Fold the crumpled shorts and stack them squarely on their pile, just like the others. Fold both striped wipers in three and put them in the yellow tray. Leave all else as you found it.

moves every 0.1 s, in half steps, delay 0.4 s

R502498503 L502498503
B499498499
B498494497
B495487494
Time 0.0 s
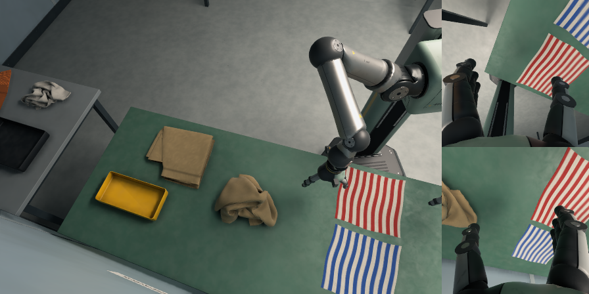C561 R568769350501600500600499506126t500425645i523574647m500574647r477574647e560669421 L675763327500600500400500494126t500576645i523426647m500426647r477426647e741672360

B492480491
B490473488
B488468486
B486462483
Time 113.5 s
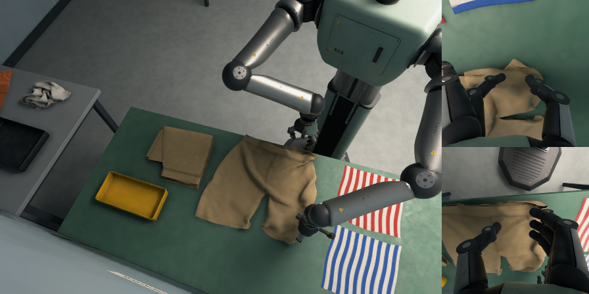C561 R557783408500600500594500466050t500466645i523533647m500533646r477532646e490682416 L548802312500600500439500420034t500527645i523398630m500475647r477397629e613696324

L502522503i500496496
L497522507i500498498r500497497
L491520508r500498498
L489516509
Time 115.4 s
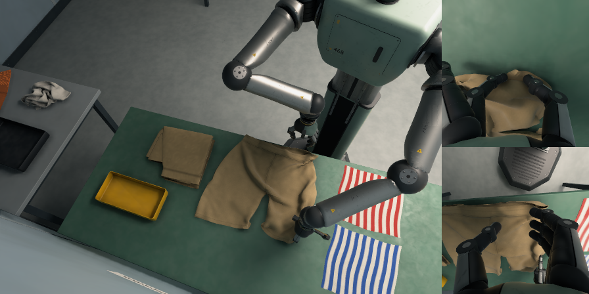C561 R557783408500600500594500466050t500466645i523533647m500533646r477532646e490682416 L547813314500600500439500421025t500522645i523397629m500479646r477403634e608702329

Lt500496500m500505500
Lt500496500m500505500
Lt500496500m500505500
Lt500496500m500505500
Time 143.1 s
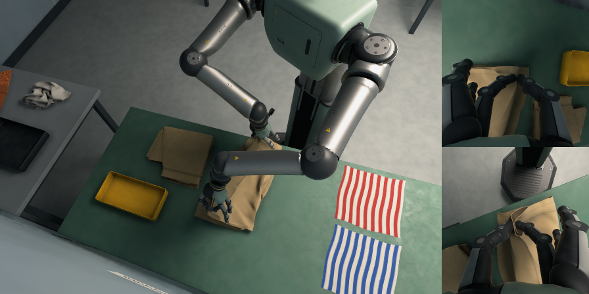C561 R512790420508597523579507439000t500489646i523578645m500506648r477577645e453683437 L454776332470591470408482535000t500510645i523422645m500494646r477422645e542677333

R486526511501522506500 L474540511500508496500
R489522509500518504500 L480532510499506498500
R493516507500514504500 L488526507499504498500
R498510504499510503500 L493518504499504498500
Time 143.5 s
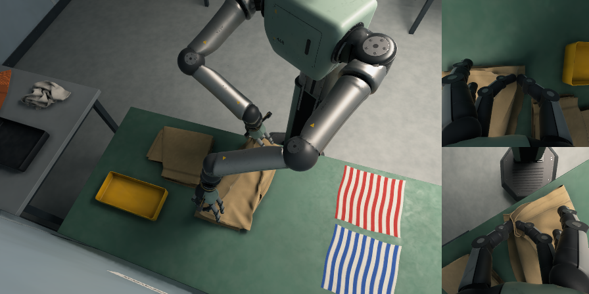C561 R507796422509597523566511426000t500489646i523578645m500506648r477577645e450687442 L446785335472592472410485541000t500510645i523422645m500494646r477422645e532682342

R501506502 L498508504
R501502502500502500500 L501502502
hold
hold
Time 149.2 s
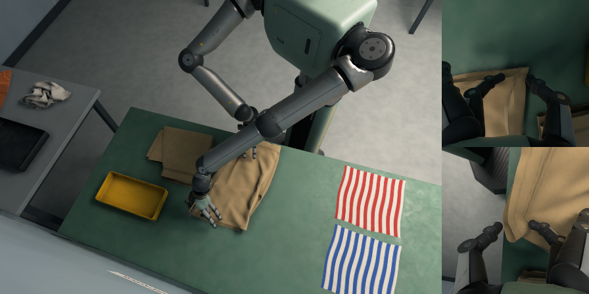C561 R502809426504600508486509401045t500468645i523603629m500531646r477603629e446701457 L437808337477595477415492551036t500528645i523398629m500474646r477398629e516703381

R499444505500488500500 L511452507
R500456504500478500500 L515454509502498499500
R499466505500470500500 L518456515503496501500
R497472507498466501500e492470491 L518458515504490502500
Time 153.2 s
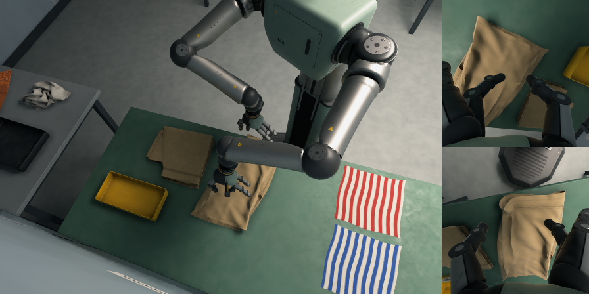C561 R504788422500600500590500456104t500439645i523603629m500561647r477603629e444684449 L468773349481597482402482503036t500528645i523398629m500474646r477398629e542674332

R512516488500496500500t500497499
R512516488500494500500
R510514489
R510514489500496500500e513506490
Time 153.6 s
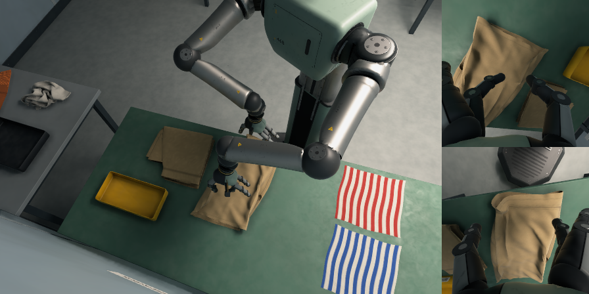C561 R506791419500600500591500459126t500427646i523603629m500574647r477603629e446687446 L468773349481597482402482503036t500528645i523398629m500474646r477398629e542674332

R510516489500494500500e513506490
R510518489e511508491
R510518489e510512494
R508518490e509510495
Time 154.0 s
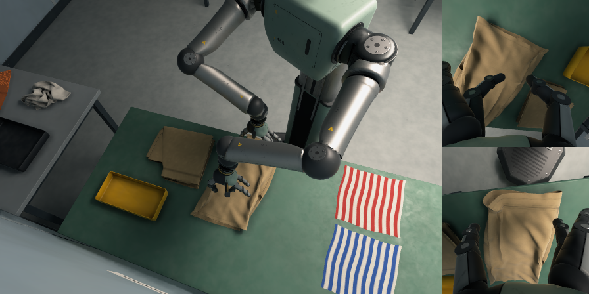C561 R509795416500600500593500462126t500425645i523603629m500574647r477603629e449689443 L468773349481597482402482503036t500528645i523398629m500474646r477398629e542674332

R508518490
R507518493
R507518493
R505516492
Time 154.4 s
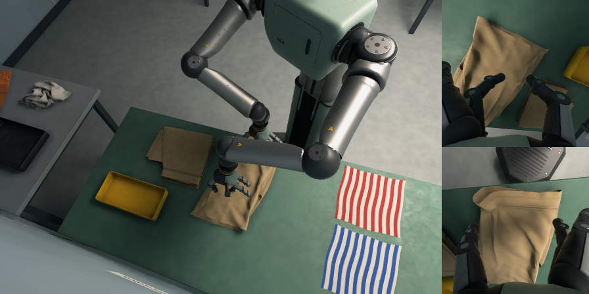C561 R511799413500600500594500465126t500424645i523603629m500574647r477603629e452691441 L468773349481597482402482503036t500528645i523398629m500474646r477398629e542674332

R504514495
R505512497
R503508498
hold
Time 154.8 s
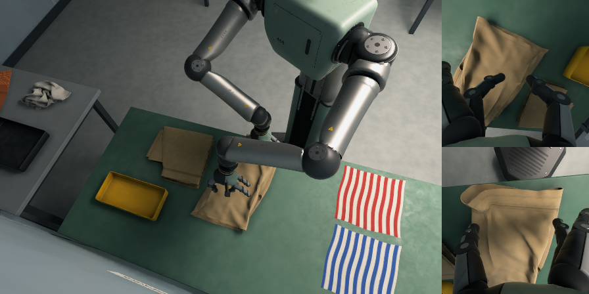C561 R512803411500600500594500465126t500424645i523603629m500574647r477603629e455694440 L468773349481597482402482503036t500528645i523398629m500474646r477398629e542674332

R501500502
hold
hold
R499506503
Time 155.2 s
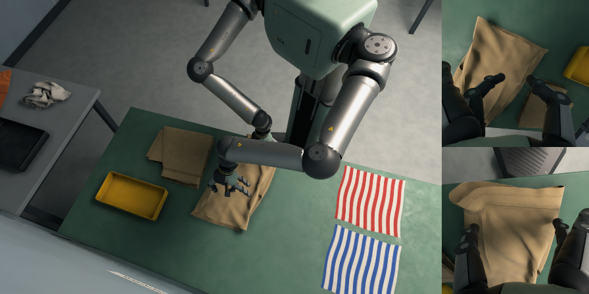C561 R513806410500600500594500465126t500424645i523603629m500574647r477603629e457696439 L468773349481597482402482503036t500528645i523398629m500474646r477398629e542674332

R499514503
R501520502
R501524502
R501522502
R501514502
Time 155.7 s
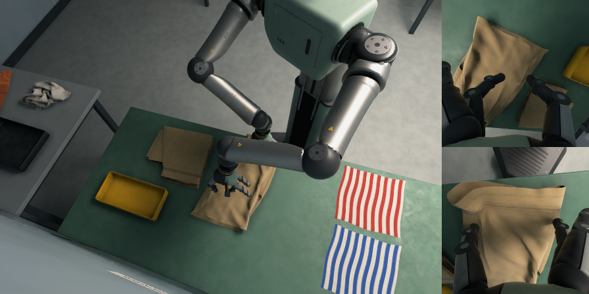C561 R513807410500600500594500465126t500424645i523603629m500574647r477603629e457696439 L468773349481597482402482503036t500528645i523398629m500474646r477398629e542674332

R501506502
hold
hold
hold
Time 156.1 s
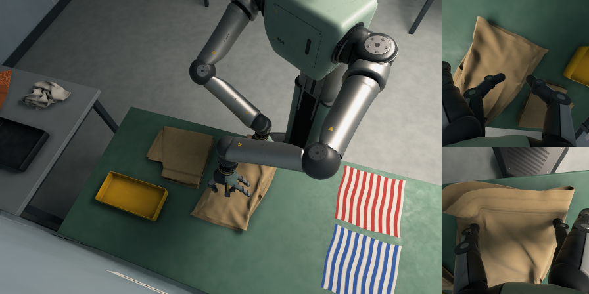C561 R513812410500600500594500465126t500424645i523603629m500574647r477603629e458699440 L468773349481597482402482503036t500528645i523398629m500474646r477398629e542674332

R501500506
R505500511m500499500
R506500517
R507498519
R508498521
R508500521
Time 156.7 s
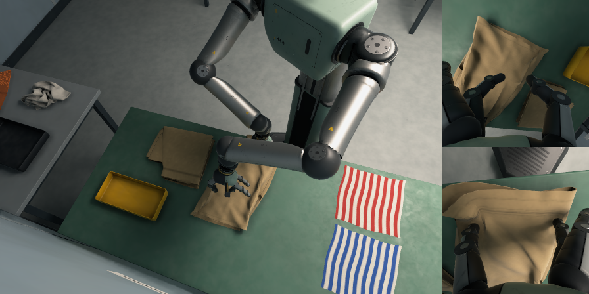C561 R513813410500600500594500465126t500424645i523603629m500574647r477603629e458700440 L468773349481597482402482503036t500528645i523398629m500474646r477398629e542674332

R506500517
R505500511
R502500508
hold
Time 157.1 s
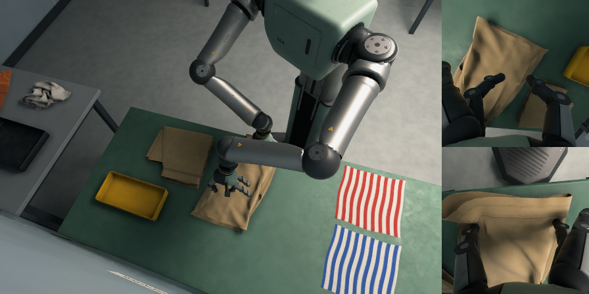C561 R514813413500600500594500465126t500424645i523603629m500574646r477603629e458700441 L468773349481597482402482503036t500528645i523398629m500474646r477398629e542674332

hold
hold
hold
hold
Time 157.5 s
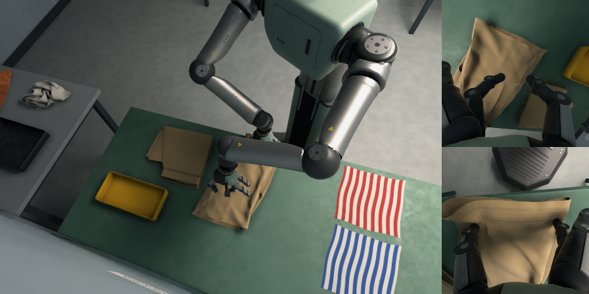C561 R515813416500600500594500465126t500424645i523603629m500574646r477603629e458701442 L468773349481597482402482503036t500528645i523398629m500474646r477398629e542674332

R501500502
R501502502
R501504502
R501504502
R501504506m500499501e501496497
R503504510
R506504513t500500501
R506502517
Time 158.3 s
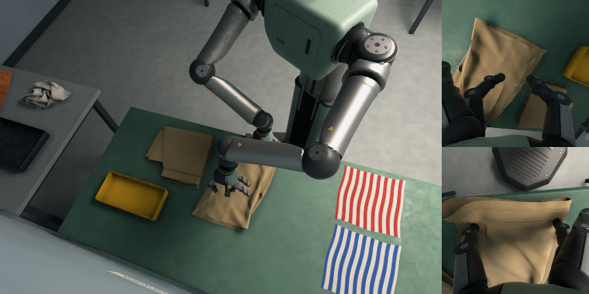C561 R515813415500600500594500465126t500424645i523603629m500574646r477603629e458701442 L468773349481597482402482503036t500528645i523398629m500474646r477398629e542674332

R506502522t500501501m500497501
R506504522t500502501
R508504521m500496501
R508502521t500502500
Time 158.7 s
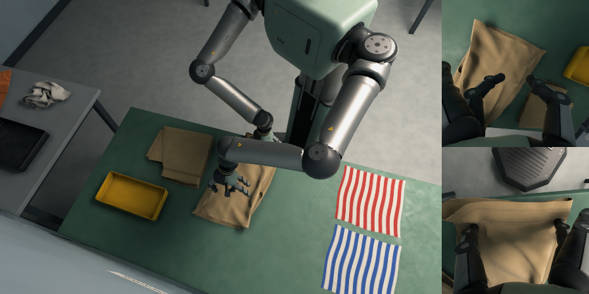C561 R516813417500600500594500465126t500423645i523603629m500576646r477603629e458701442 L468773348481597482402482503036t500528645i523398629m500474646r477398629e542674332

R506502522m500496502
R506504522t500502500
R507504519
R507504519
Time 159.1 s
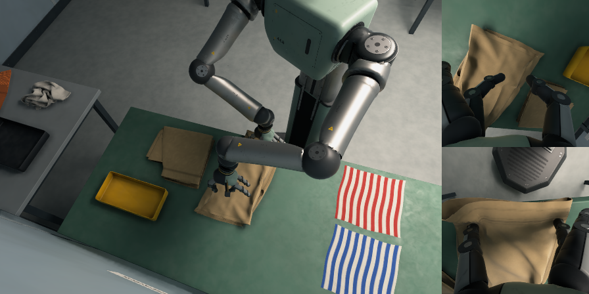C561 R517813420500600500594500465126t500423645i523603629m500575646r477603629e457702443 L468773349481597482402482503036t500528645i523398629m500474646r477398629e542674332

R505504516
R503504512m500495502
hold
R501504506
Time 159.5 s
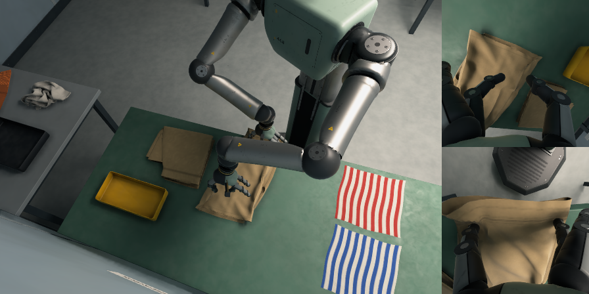C561 R518813424500600500594500465126t500424645i523603629m500575646r477603629e457703444 L468773349481597482402482503036t500528645i523398629m500474646r477398629e542674332

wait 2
R500498504m500494502
R499492503
R497486499
R498482492m500497501
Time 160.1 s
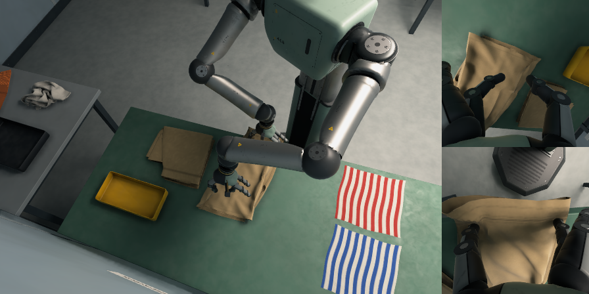C561 R519813425500600500594499465126t500424645i523603629m500575646r477603629e457703444 L468773349481597482402482503036t500528645i523398629m500474646r477398629e542674332

R495486484t500499500m500499500
R493496481m500503499
R494508487m500504499
R499516494m500504499
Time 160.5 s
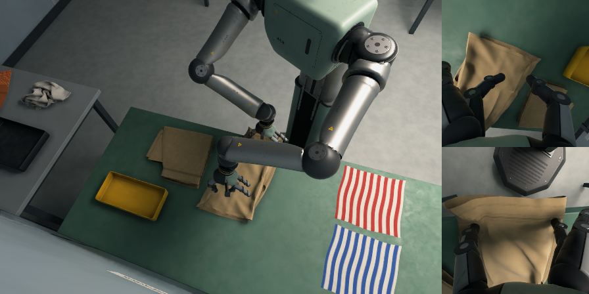C561 R518812425500600500594500465126t500425645i523603629m500571648r477603629e456702444 L468773349481597482402482503036t500528645i523398629m500474646r477398629e542674332

R500516500
R501512502
R500506504
R502504508t500501500e499498498
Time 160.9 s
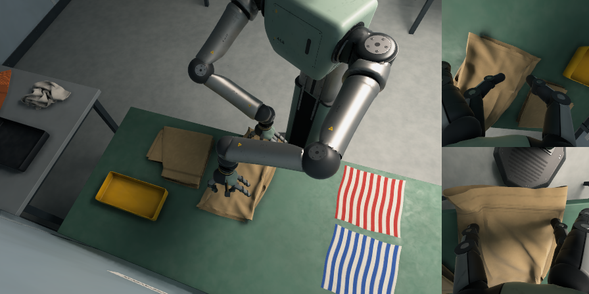C561 R517811421500600500594500465126t500424645i523603629m500572647r477603629e457701443 L468773349481597482402482503036t500528645i523398629m500474646r477398629e542674332

R505504511
R505502516
R507502519
R507502519t500501501m500497501
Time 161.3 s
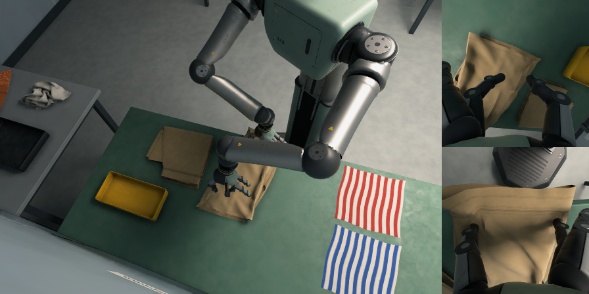C561 R517813421500600500594500465126t500423645i523603629m500575647r477603629e457703444 L468772349481597482402482503036t500528645i523398629m500474646r477398629e542674332

R505502516
R503500512
R501484509t500502501m500497501
R499466505500498500500m500497501
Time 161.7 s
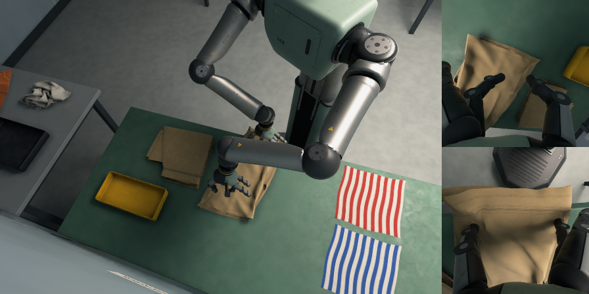C561 R518813423500600500594500465126t500424644i523603629m500576646r477603629e457703444 L468773348481597482402482503036t500528645i523398629m500474646r477398629e542674332

R496450505500490500500t500501500
R493440507500482500500t500500499m500501500
R489442513500476500500e480452491
R489448521500472500500t500499500
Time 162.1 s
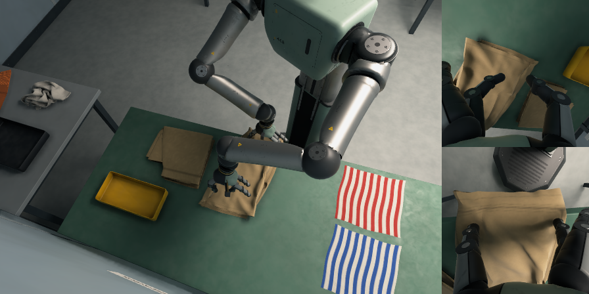C561 R518812425500600500594500465126t500424645i523603629m500574647r477603629e456702444 L468773349481597482402482503036t500528645i523398629m500474646r477398629e542674332

R486456527501470502500t500499500
R484464528501472502500
R487478524500480500500
R493488519500486500500
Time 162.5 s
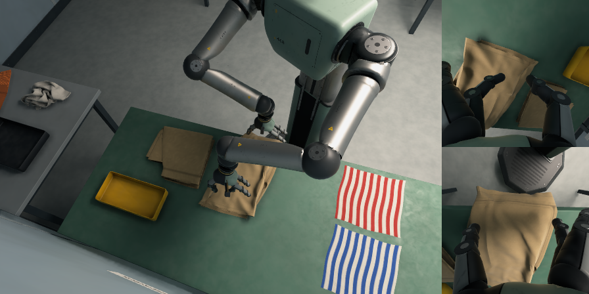C561 R517800427500600500597499476126t500425645i523603629m500574647r477603629e453694443 L468773349481597482402482503036t500528645i523398629m500474646r477398629e542674332

R496496512
hold
hold
R503498501
